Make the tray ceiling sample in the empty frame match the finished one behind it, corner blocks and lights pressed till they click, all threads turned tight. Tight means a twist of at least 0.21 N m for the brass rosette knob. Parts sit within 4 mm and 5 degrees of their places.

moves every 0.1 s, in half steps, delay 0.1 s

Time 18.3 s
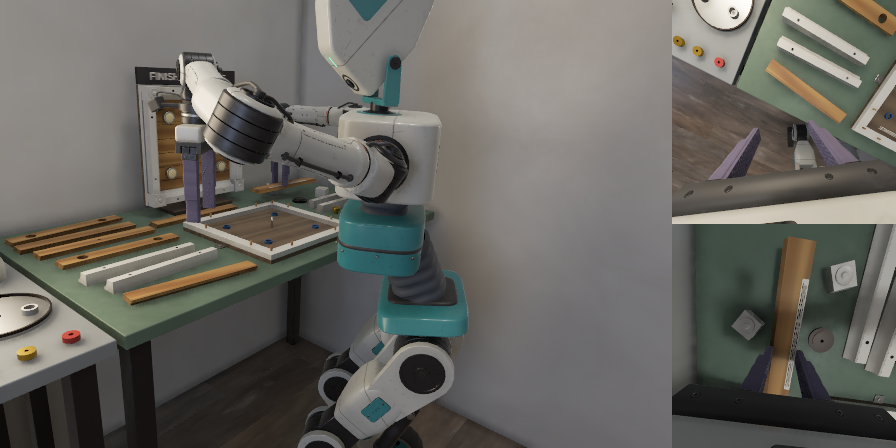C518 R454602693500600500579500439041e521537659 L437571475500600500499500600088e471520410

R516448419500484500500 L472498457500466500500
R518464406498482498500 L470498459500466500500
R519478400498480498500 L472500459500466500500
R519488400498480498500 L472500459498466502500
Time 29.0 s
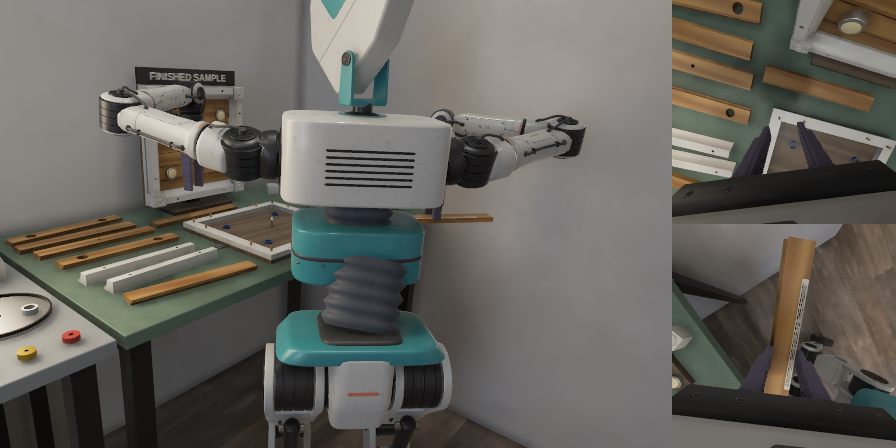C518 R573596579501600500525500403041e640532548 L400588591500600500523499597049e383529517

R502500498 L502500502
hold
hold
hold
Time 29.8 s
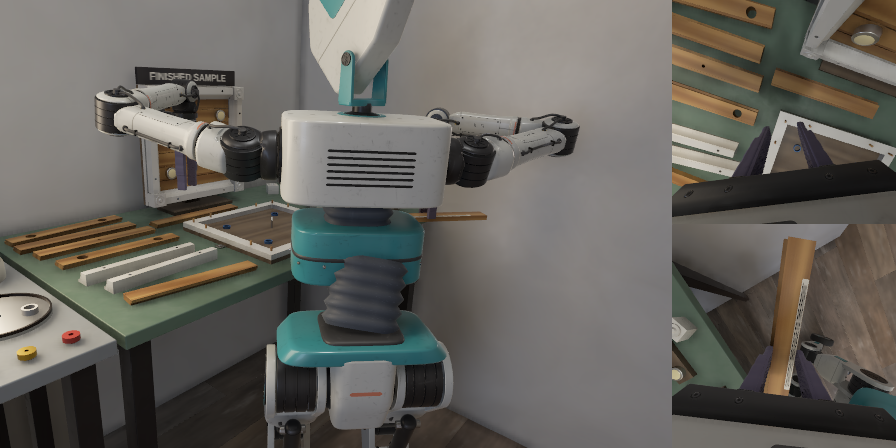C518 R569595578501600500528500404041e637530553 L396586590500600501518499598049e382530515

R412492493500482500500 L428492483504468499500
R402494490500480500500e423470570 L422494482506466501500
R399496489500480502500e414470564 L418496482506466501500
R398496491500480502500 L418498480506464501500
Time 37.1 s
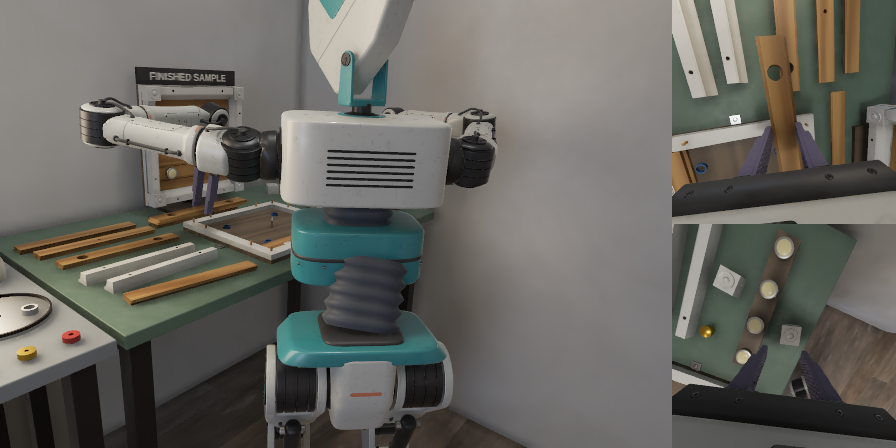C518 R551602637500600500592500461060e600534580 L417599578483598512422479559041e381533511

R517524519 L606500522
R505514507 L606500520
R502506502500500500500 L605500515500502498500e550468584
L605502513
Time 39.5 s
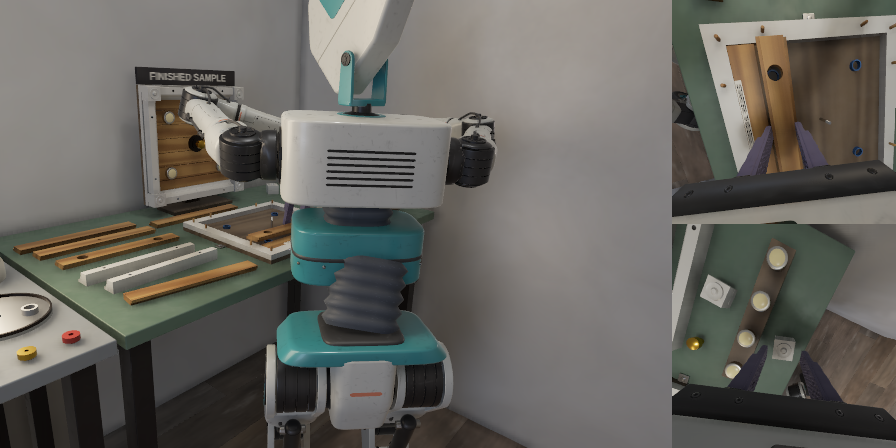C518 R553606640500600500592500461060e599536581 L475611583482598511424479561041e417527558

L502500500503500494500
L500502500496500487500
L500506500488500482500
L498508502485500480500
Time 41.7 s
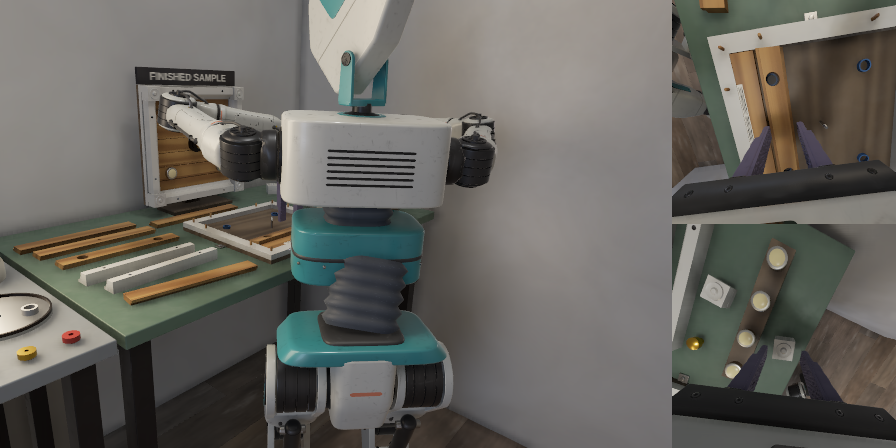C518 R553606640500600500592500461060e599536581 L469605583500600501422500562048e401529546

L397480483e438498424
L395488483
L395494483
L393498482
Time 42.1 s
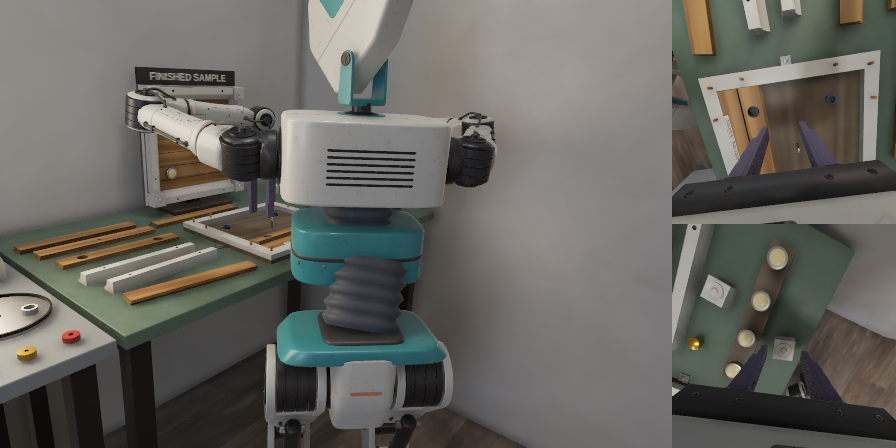C518 R553606640500600500592500461060e599536581 L447601579501600501422500562056e387531528

L393498482
L393500484
L393500484
L393500482
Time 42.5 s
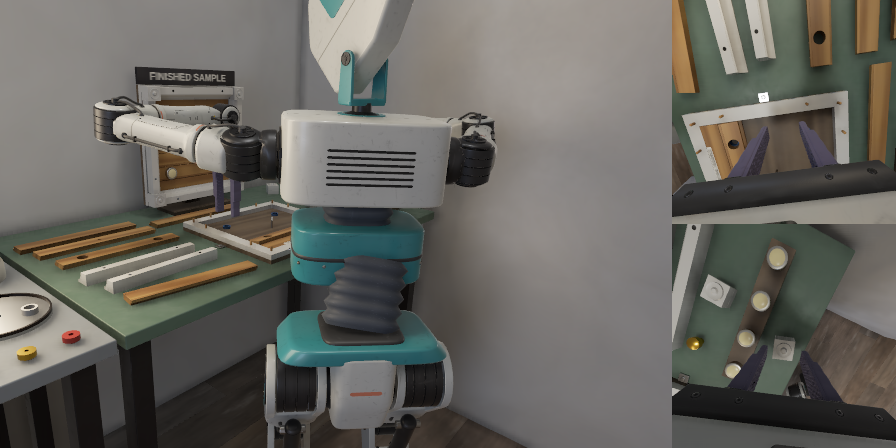C518 R553606640500600500592500461060e599536581 L424601575501600501422500563056e380536510

L393500482
L393502482
L395502483
L393500482
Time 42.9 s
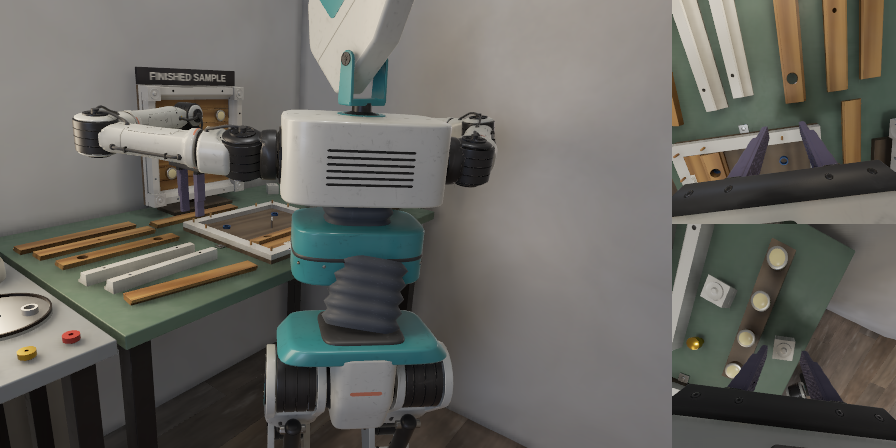C518 R553606640500600500592500461060e599536581 L400601571501600501422501562056e378540498

L393500484
L395500485500498502500
L395500483
L393502482
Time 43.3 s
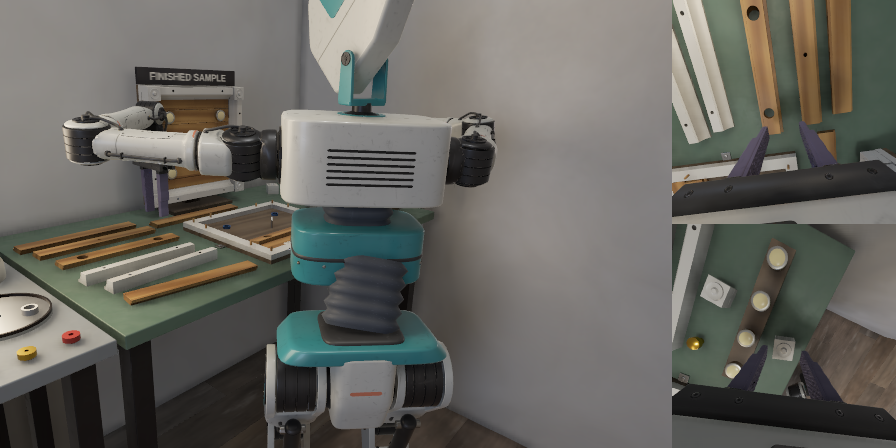C518 R553606640500600500592500461060e599536581 L377601568501600500421501562056e378542492

L393502484
L393504484
L395508485
L397514485
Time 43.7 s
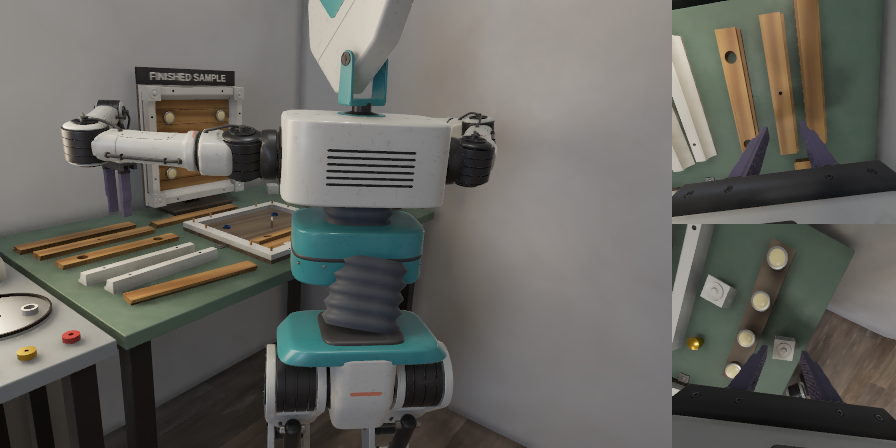C518 R553606640500600500592500461060e599536581 L351602563501600500421501562056e378542494

Re498500500 L405520486e502490529
L421528490e503490533
L446528494
L474524498
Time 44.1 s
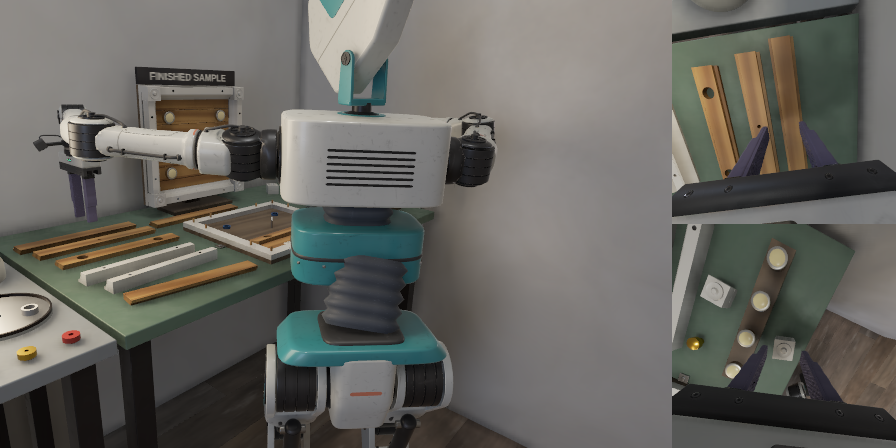C518 R553606640500600500592500461060e599536581 L335607561501600500421501562056e378540500

L492514503
hold
hold
hold
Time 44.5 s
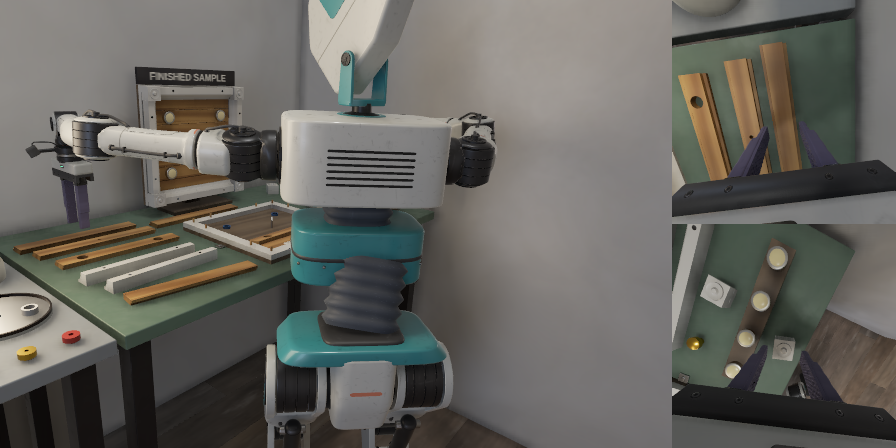C518 R553606640500600500592500461060e599536581 L333609561500600500421500562056e378540501

L500500500
hold
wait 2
R500526500 L500516498
R498550500 L500532498
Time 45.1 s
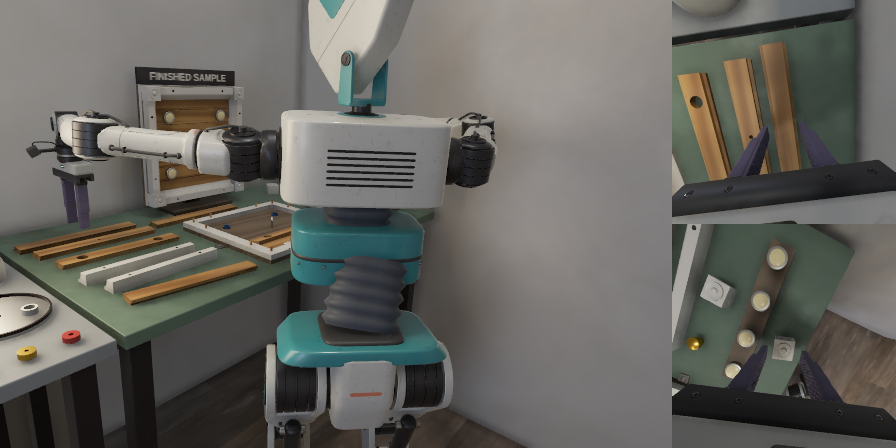C518 R553608640500600500592500461060e599537581 L333611561500600501421500562056e378541500

R498552500500498500500 L500532498
R500538500 L500524500
R502524500 L500516500500500502500
R500512500 L500510500
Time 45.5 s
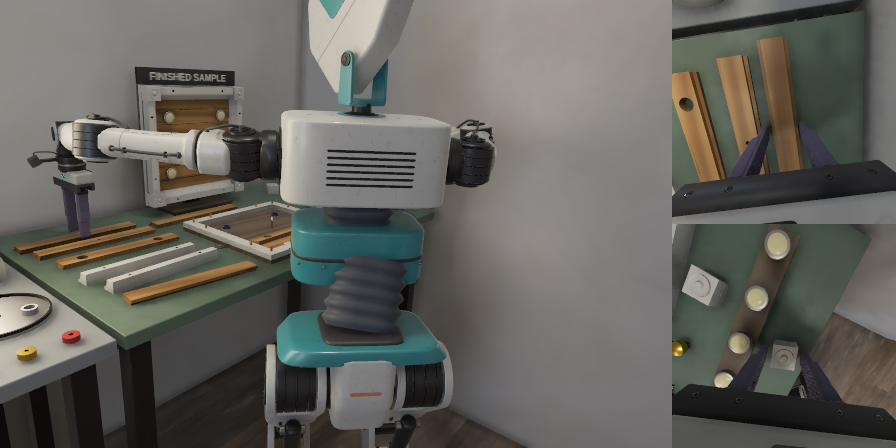C518 R553617640500600500593500462060e599541581 L333616560500600500421500562056e378542501

R500504500
hold
hold
R500500500500500500473 L500500500500500500476
hold
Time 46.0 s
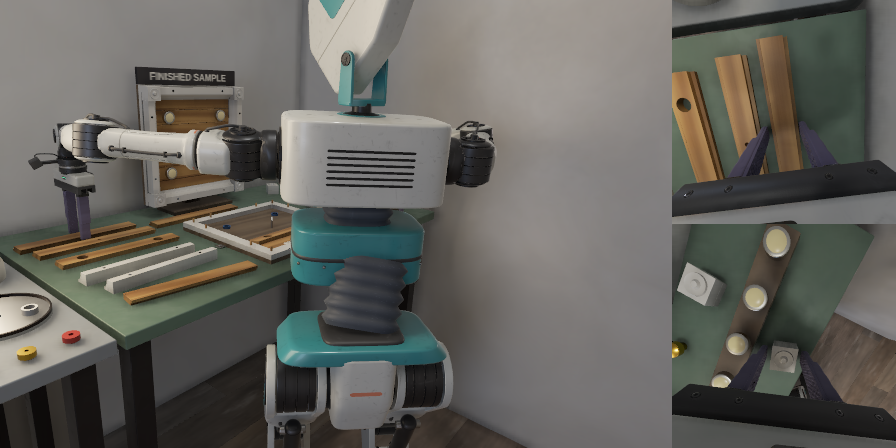C518 R553617640500600500593500462060e599541581 L333617560499600500421500562056e378542500

hold
hold
hold
hold
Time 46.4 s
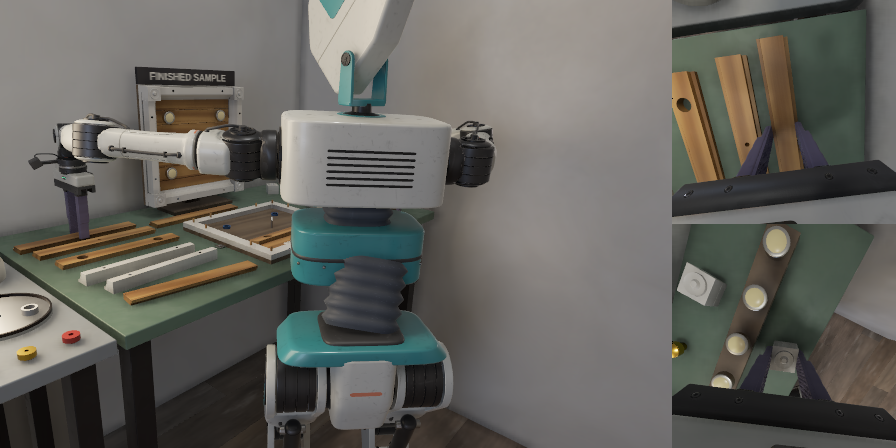C518 R553617640500600500593500462041e599541581 L333617560499600500421500562041e378542500

R500498500 L500498500
R500488500 L500486500
R500472500 L502470500
R500450500 L508446501
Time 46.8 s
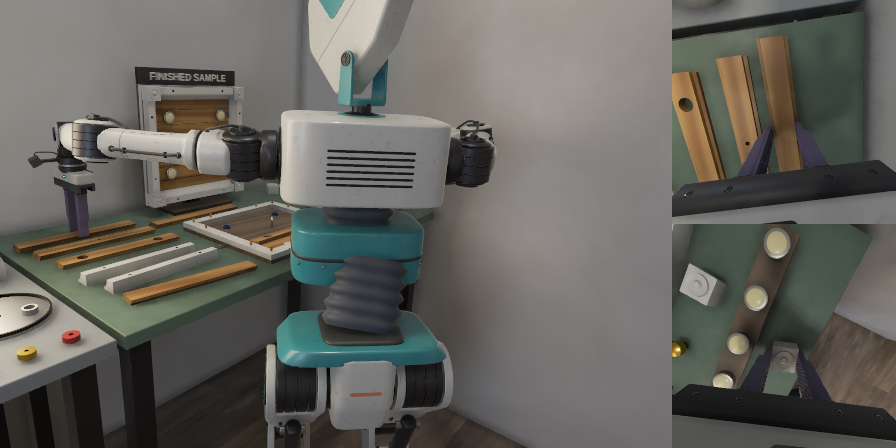C518 R553614640500600500593500462041e599540581 L333614560499600500421500562041e378542500

R500434500 L518430505
R500428500 L551436512
R500434500 L582454518
R500454500 L600472521
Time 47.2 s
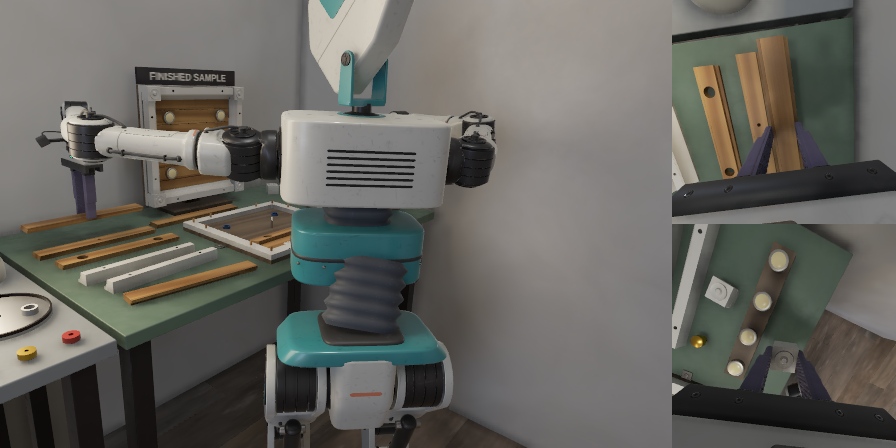C518 R553600640500600500593500462041e599534581 L343601563499600500421499562041e378541496

R500476500 L606484522
R500492500 L608490524
R500498500 L610496524
L610498524
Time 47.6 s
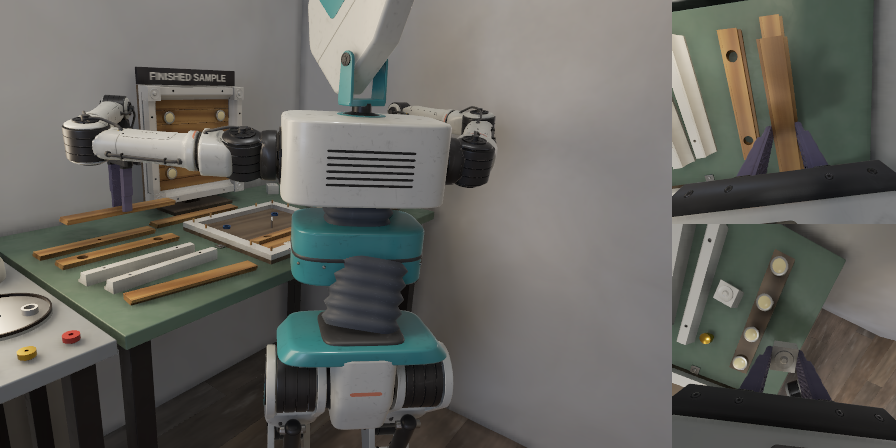C518 R553597640500600500593500462041e599532580 L366598568498600500421499562041e378541494

L610500524
L610502524501502496500e502486525
L610500524e504484529
L610500524e504484539
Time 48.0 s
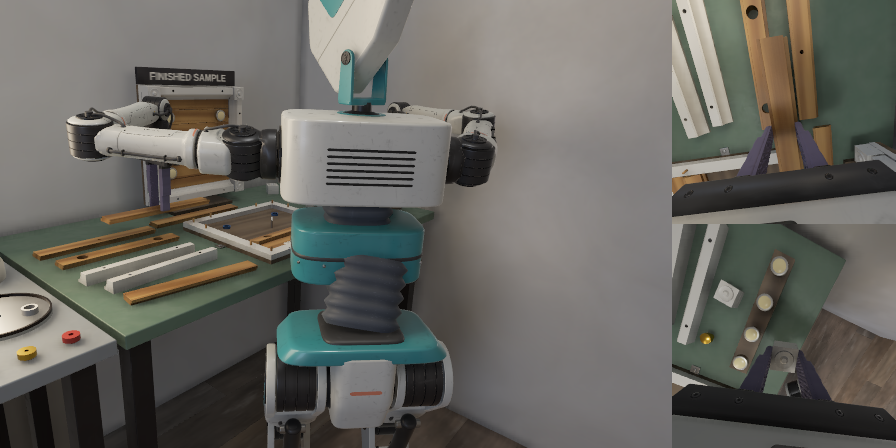C518 R553596640500600500593500462041e599532580 L390598573499600500422499562041e378539499

L608500524e507484548
L608500524
L608500522
L608500522
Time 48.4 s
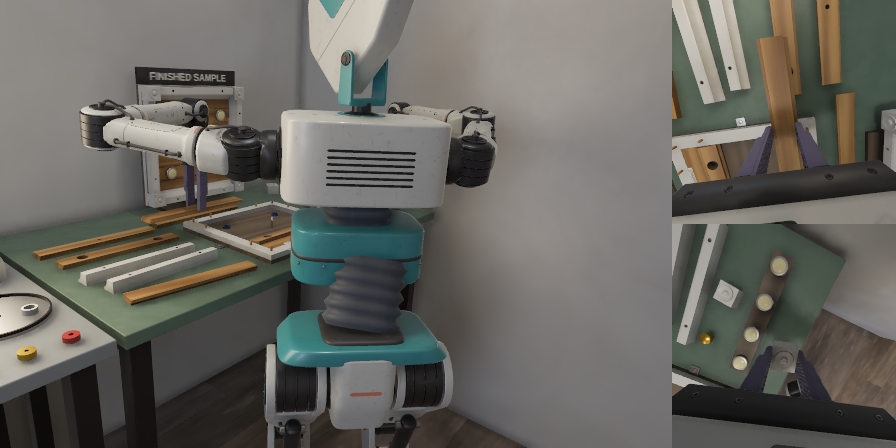C518 R553597640500600500593500462041e599532580 L414598578499600500422499562041e380535511

L608500524
L608500524e531478575
L608500524e537474576
L606500524e545476577
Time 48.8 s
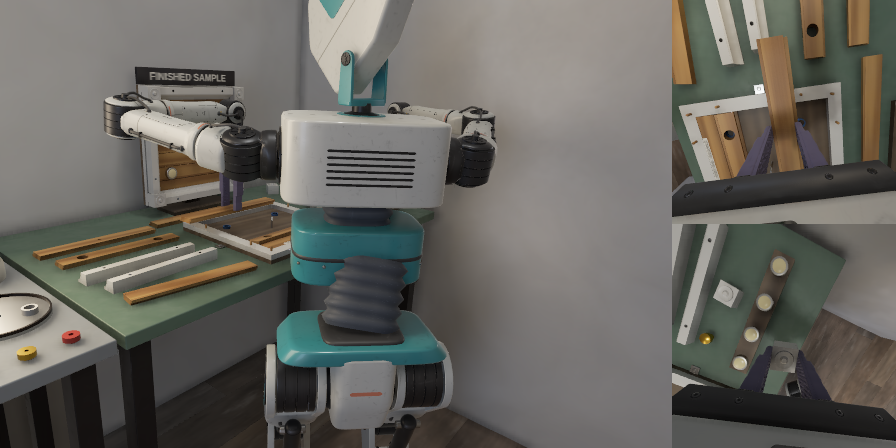C518 R553597640500600500593500462041e599532580 L437598583499600500422499562041e387530527

L606504524e549484576
L606508524e556488575
L602514523e560492572
L576530517
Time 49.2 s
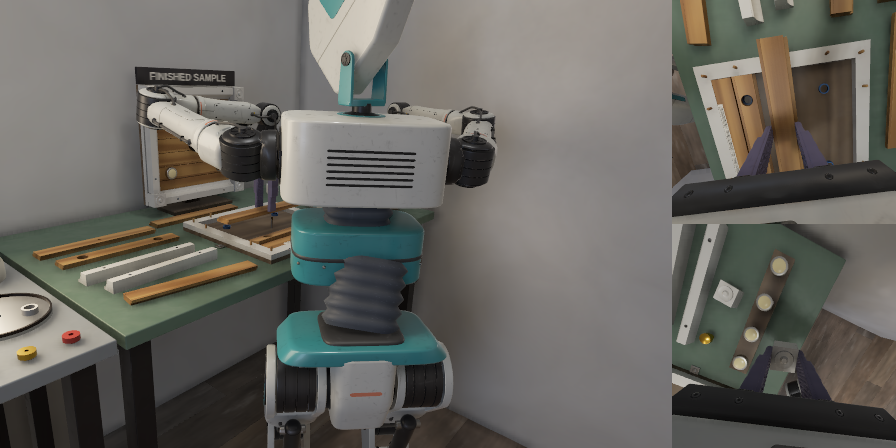C518 R553597640500600500593500462041e599532580 L460600588499600500422499562041e400527544

L547542511
L519536505
L506522501
L500510500
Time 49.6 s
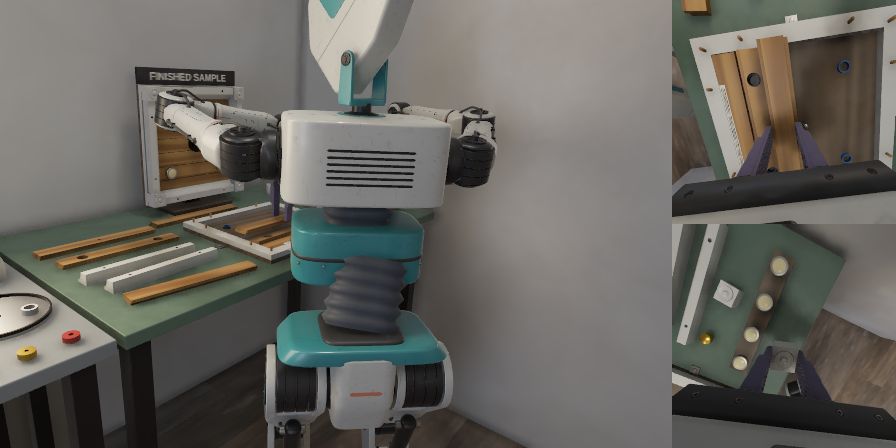C518 R553597640500600500593500462041e599532580 L467608589500600500422500562041e404530549

hold
hold
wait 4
L500508500496500501500
L498516502493500503500
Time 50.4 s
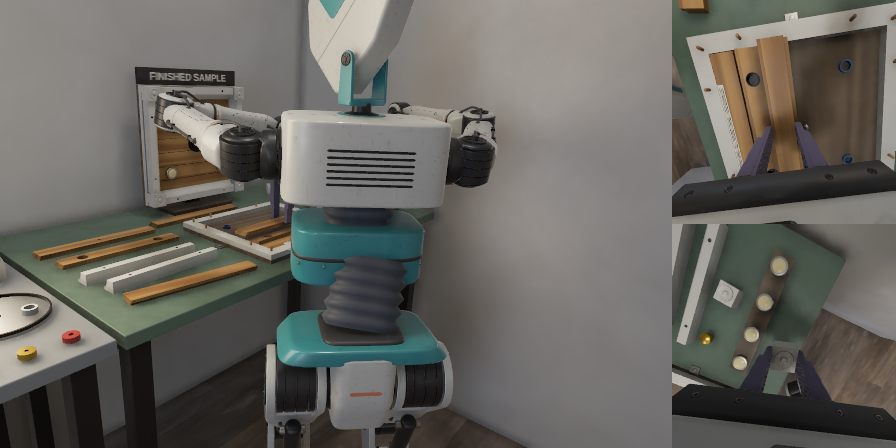C518 R553597640500600500593500462041e599532580 L466608589500600500422500562041e404530550

L501512504495500503500
L503504507
L501504504502500498500
L502506500505500497500
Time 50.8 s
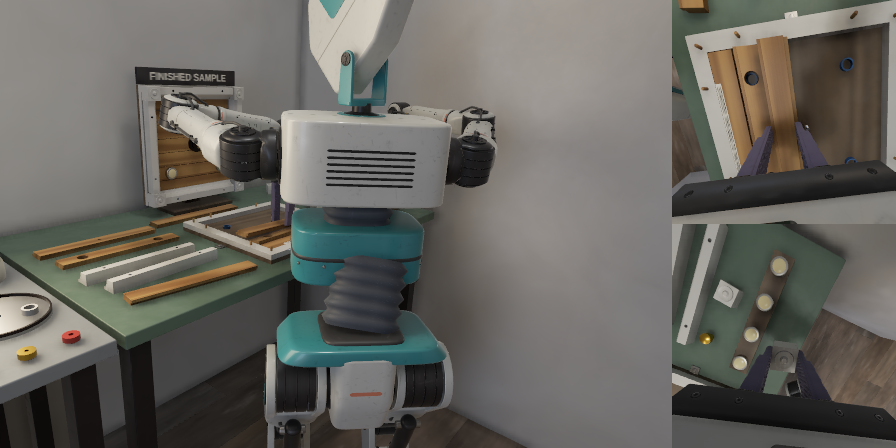C518 R553597640500600500593500462041e599532580 L467610590498600497422500562041e405531551

L505504497
L507500495
L507498495
L505498495
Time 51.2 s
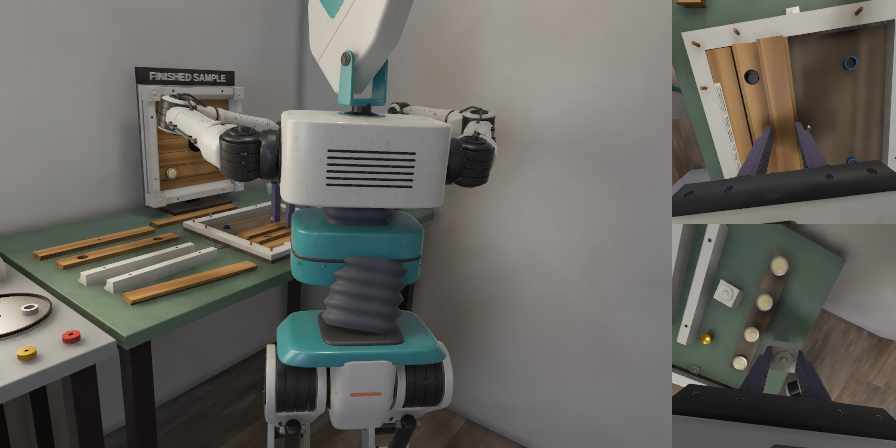C518 R553597640500600500593500462041e599532580 L468611589499600499422500562041e405532551

L505500497
L505500497
hold
L502500498
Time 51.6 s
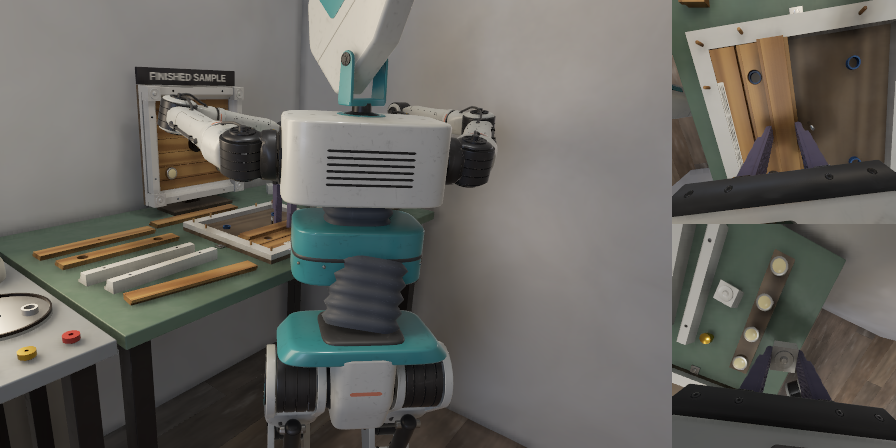C518 R553597640500600500593500462041e599532580 L469611589499600499422500562041e405532551

hold
hold
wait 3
L493500505
L486500510
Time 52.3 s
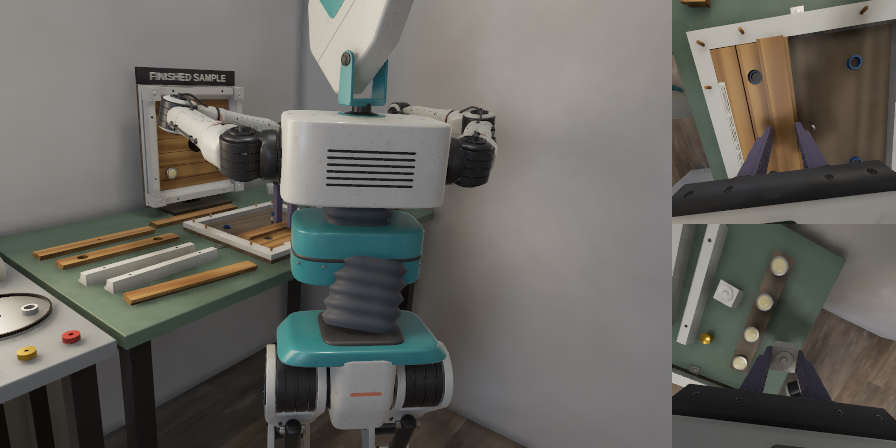C518 R553597640500600500593500462041e599532580 L468611589499600499422500562041e405532551

L488500510
L495500503
L500504500
L500510500
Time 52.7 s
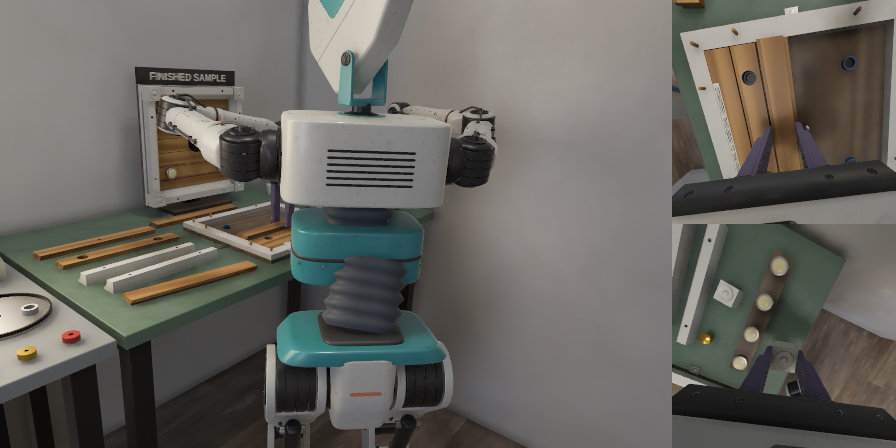C518 R553597640500600500593500462041e599532580 L467612590500600499422500562041e405532550

L503510496
L507504495
hold
L502498498
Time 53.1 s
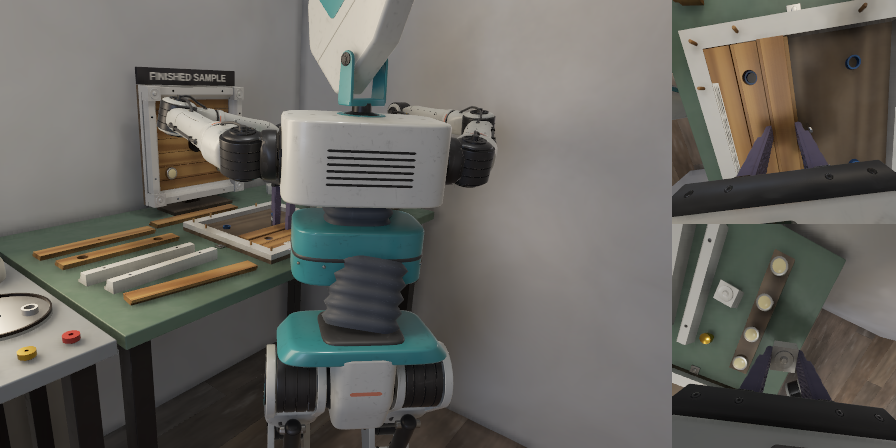C518 R553597640500600500593500462041e599532580 L468613589499600499422500562041e405533551

hold
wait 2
L502500498500500500510
L502500498500500500507
hold
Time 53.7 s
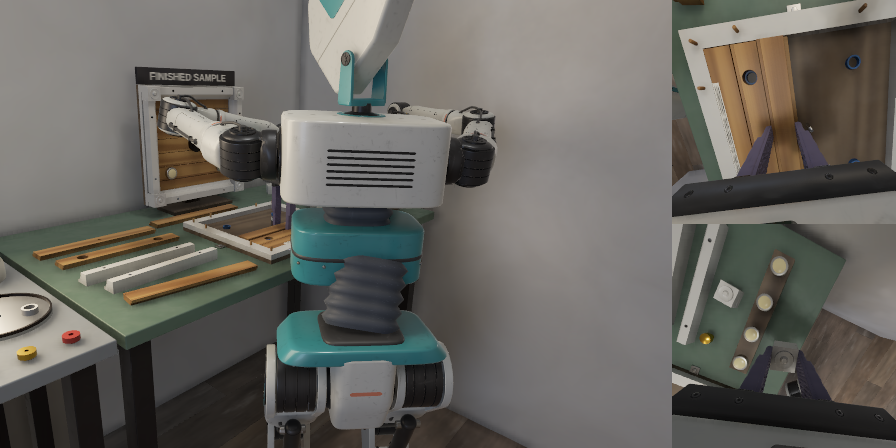C518 R553597640500600500593500462041e599532580 L468613589499600499422499562041e405533551

hold
hold
L500500500
L498496500
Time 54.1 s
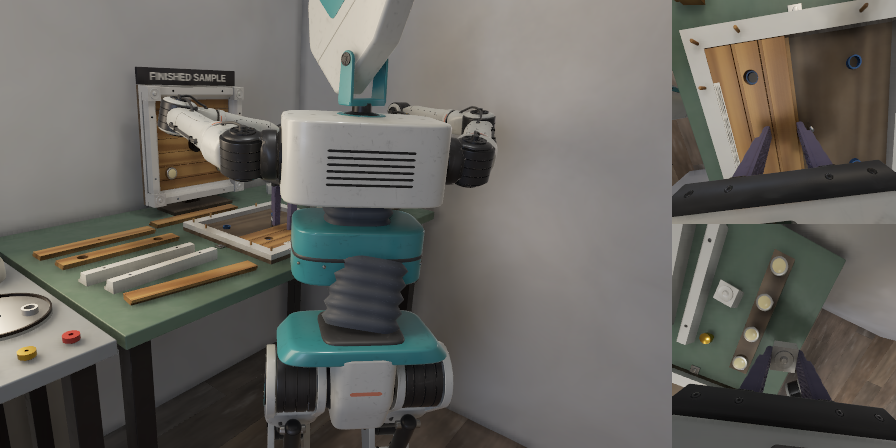C518 R553597640500600500593500462041e599532580 L468613589499600499422500562048e405533551

L498488500
L500472500500500500508
L500458500
L500450500
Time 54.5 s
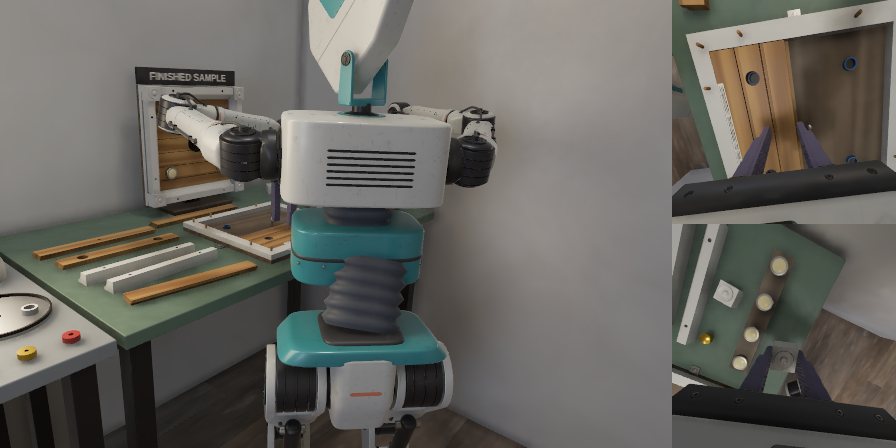C518 R553597640500600500593500462041e599532580 L468607589499600499422500562049e405530550

L500450500
L500462500500500498500e501478494
L500478502
L500492502502500500500
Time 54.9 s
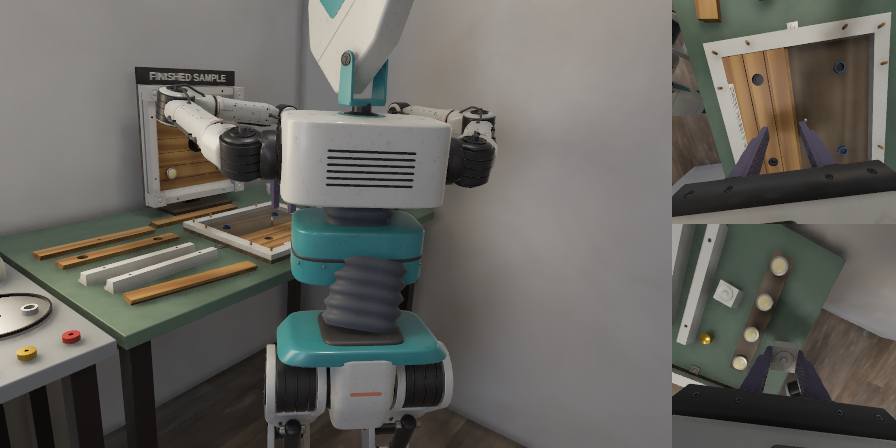C518 R553597640500600500593500462041e599532580 L468599589500600500422500562056e404526549

hold
L500500500500500500500
hold
hold
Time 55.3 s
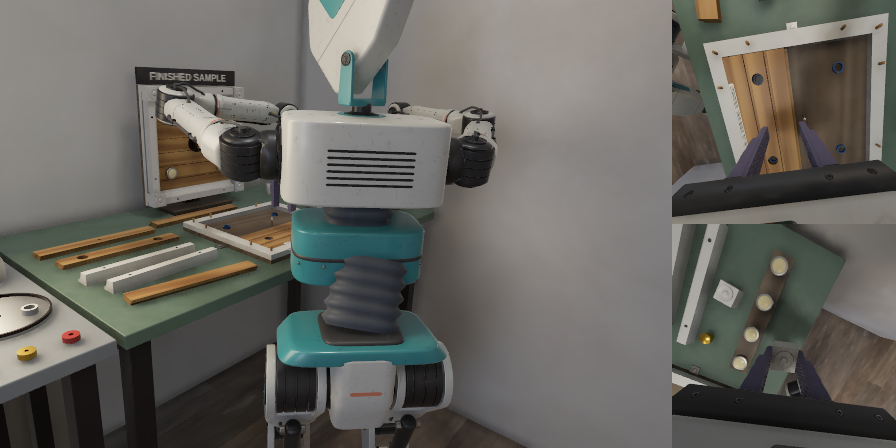C518 R553597640500600500593500462041e599532580 L468599589500600500422500562056e404526549

B500500505
B500500518
R498500500 B500500536
R496500499 L498502498 B500500551
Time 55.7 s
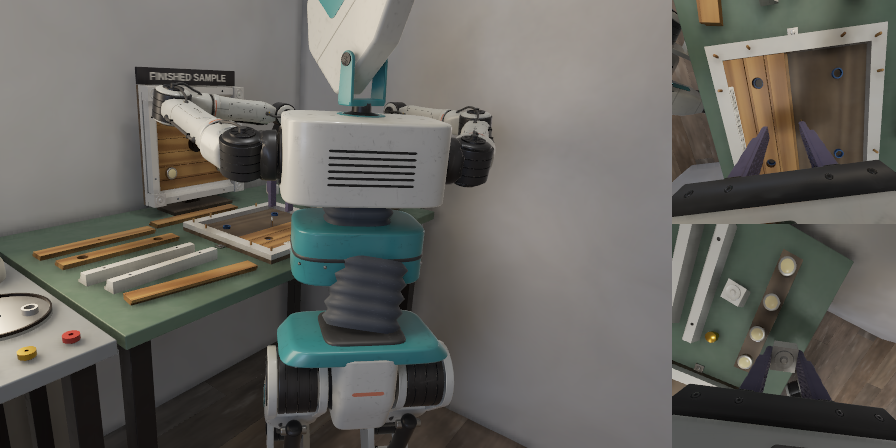C518 R545597642500600500595500467041e594532585 L462599587500600500418500558056e401526542

R496498499 B500500558
R498498500 B500500557
B500500548
B500500532
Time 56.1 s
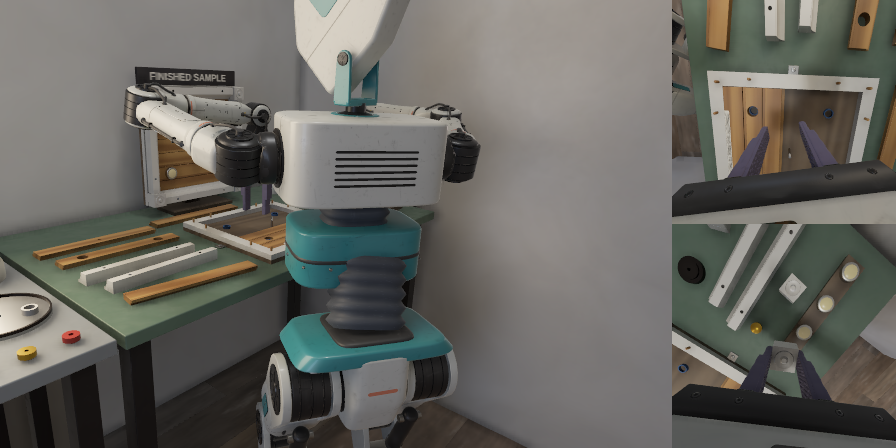C518 R518596644501600500599499484041e576532596 L446599576500600500410500543056e394526522

B500500514
R504500501 L502498502
hold
R502500500
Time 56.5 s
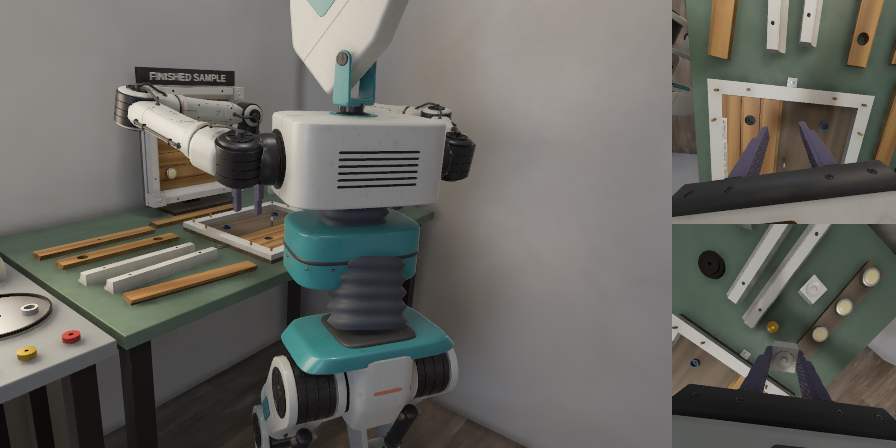C518 R515596644500600500599500486041e574532598 L444599574500600500409500541056e393526519

hold
hold
R499492492500504500500 L490494499
R501486480500508500500 L477488495500502500500
R502484460500514500500 L451486489500504500500
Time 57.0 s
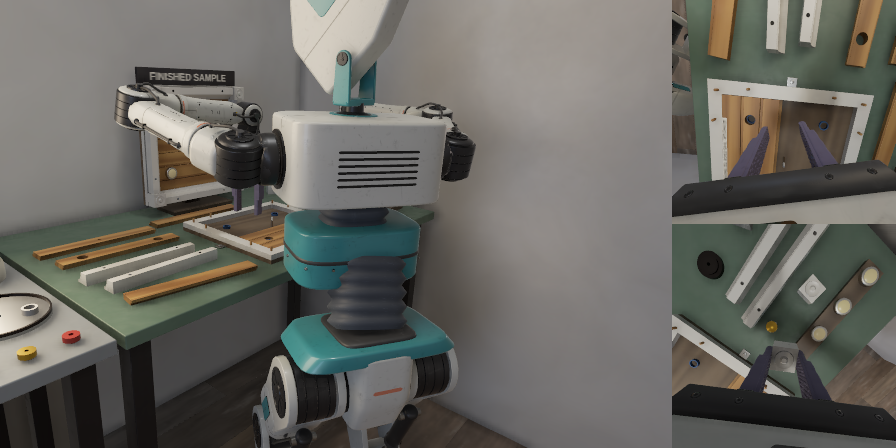C518 R515595643500600500599500484041e575531597 L443598574500600500409500542056e392526518

R501488439500522500500 L430488484500506500500
R499492423500528500500 L410490479500506500500
R500496415498530500500 L400492477500508500500
R503500411498532500500 L396496477500508500500
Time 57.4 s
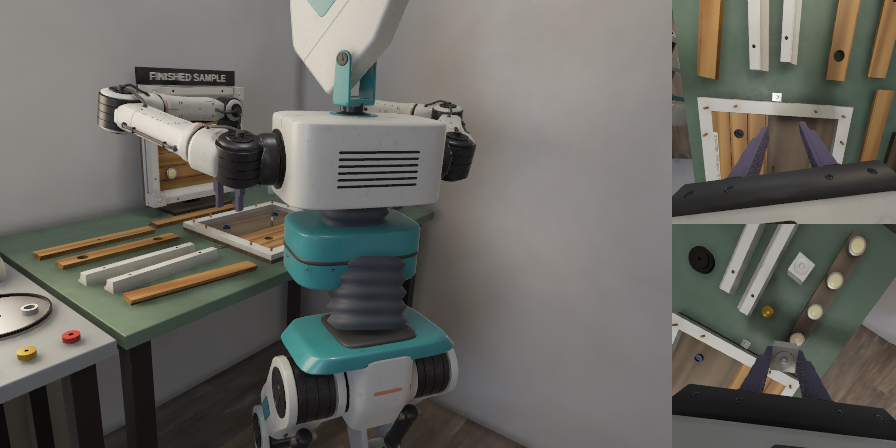C518 R515593629500600502594500467041e584529596 L426595570500600500411500546056e385528505

R503506411498534500500 L396498477500508502500e478512440
R501518413498532502500 L397500475500508502500e484508445
R502532419496530501500 L397500475500508502500e487508450
R501546439496522499500 L396500477500506502500
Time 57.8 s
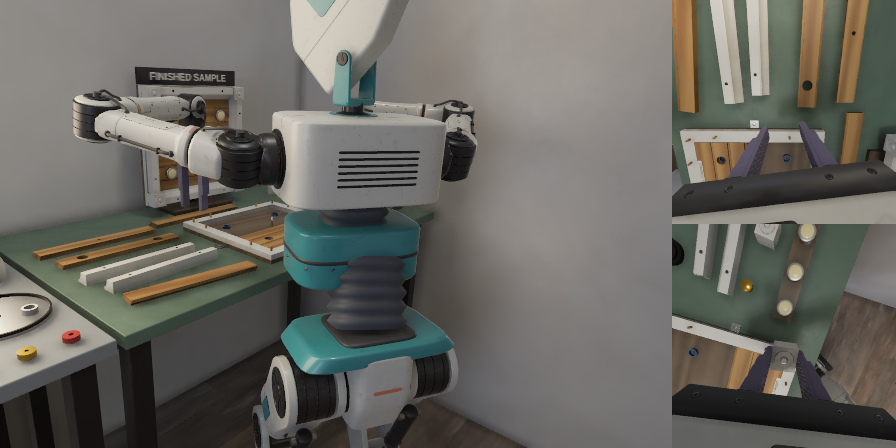C518 R515596610500600502584501445041e590530594 L404595565500600500414500551056e381531491

R501554464498514500500 L396500477500506502500
R500542484 L396502477500508500500
R501524496 L396504477500508500500
L396508477500508502500
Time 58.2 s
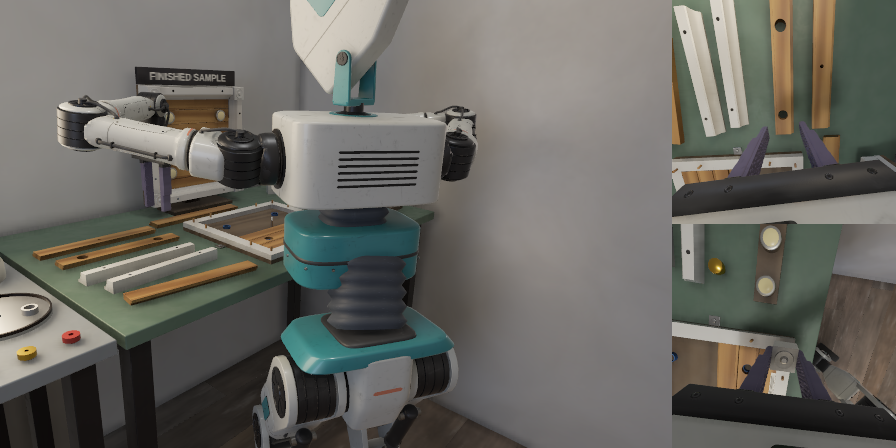C518 R515605603500600500578500438041e590533595 L381595560501600501417500556056e379534484

R500502500 L396514477500508502500
L398524477500508502500
L406534478500508502500e500504500
Re496492499 L428544483
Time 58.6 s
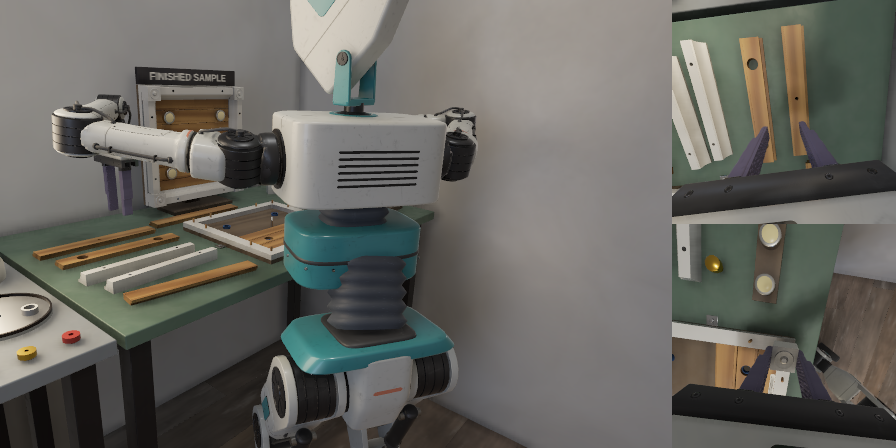C518 R515606603500600500578500438041e590534595 L358599555501600500421501561056e379536483

L451548491500504502500
L474540496
L490526499
hold
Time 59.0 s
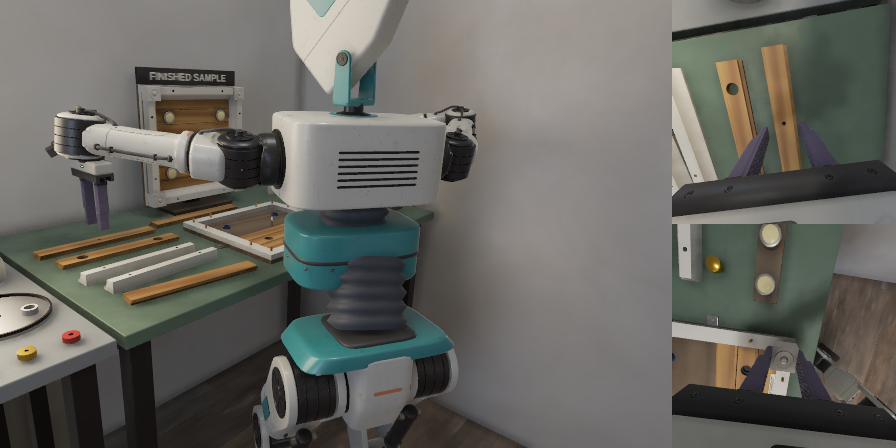C518 R515606603500600500579500438041e590532595 L349608553501600500422501563056e379538484

hold
hold
hold
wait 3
R500506500 L502506500
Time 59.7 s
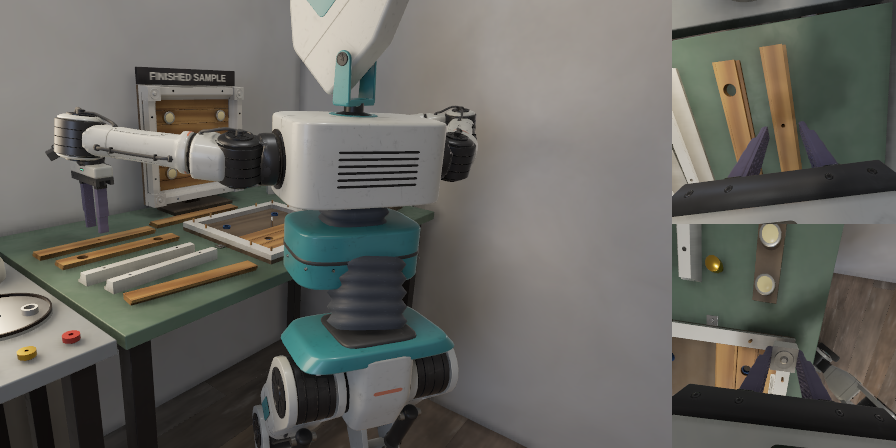C518 R515606603500600500578500438041e590532595 L349609553500600500422500563056e379538484

R500512502 L504514501
R500516502 L502520500
R500520500 L500524500
R500526500 L500524500
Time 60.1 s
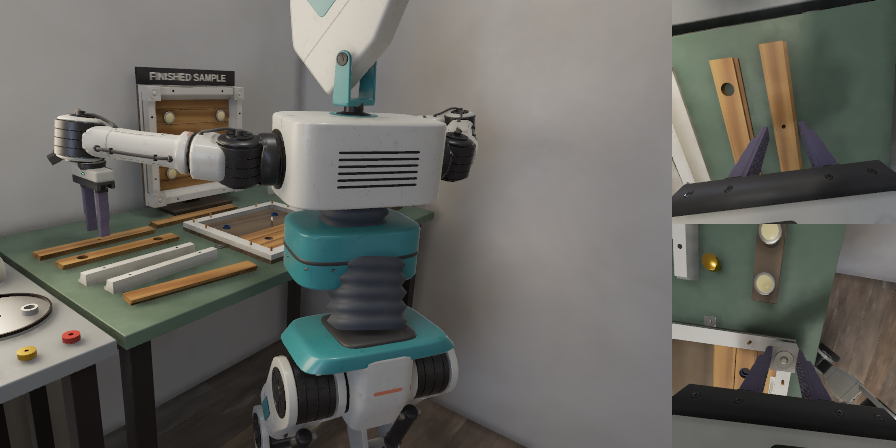C518 R515609603500600500578500438041e590534595 L349613553500600500422500563056e379539484

R500528500 L502522500
R500522500 L500516500
R500524500 L500510502
hold
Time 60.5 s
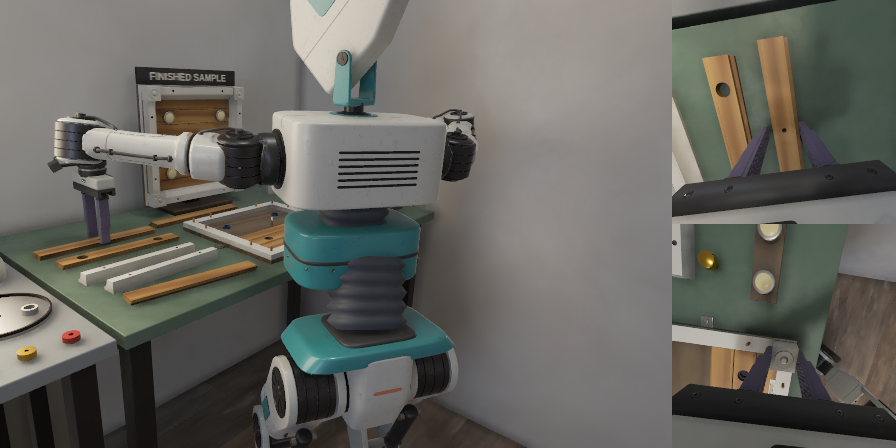C518 R515611603500600501578500438041e589535595 L350616552500600500422500563056e379540484

L500502502
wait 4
L499500504
hold
L499502504
hold
hold
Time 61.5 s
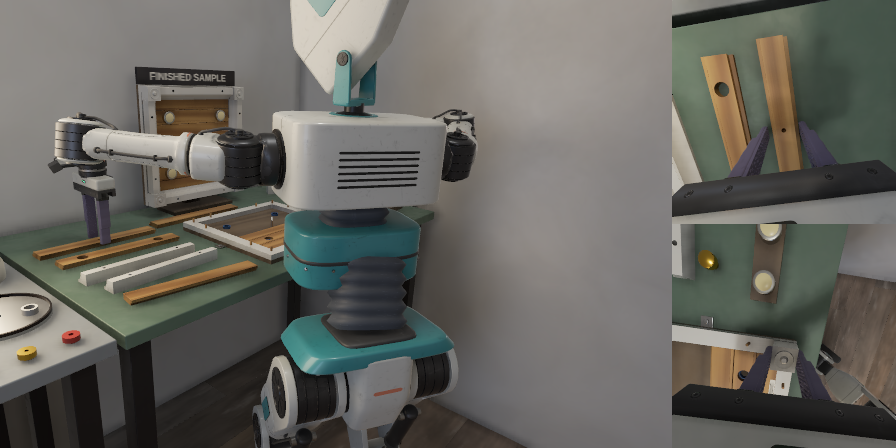C518 R515611603500600501578500438041e589535595 L349617553500600500422500563056e379540484

R500514500
R500506500
R500500500
R500496500
hold
